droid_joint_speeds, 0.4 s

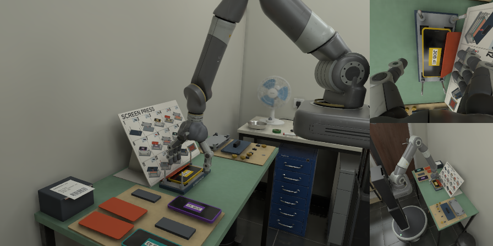R joints -27 42 -16 119 28 20 -19, 525 104 77, 9 0 -100, 100 -3 9, 119, tips 0 -73 176, 30 70 178, 0 70 178, -30 70 178. Torso joints 877. Base. Camera 89 968 481, 46 -85 -24, -88 -48 2

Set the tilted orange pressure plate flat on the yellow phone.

[0.10, 0.14, 0.13, -0.03, 0.09, -0.17, -0.02, 0.22, 0.000, 0.000, 0.000, 0.000, 0.000, 0.000, 0.000, 0.000, 0.000, 0.000, 0.000, 0.000, 0.000, 0.000, 0.000, 0.000]
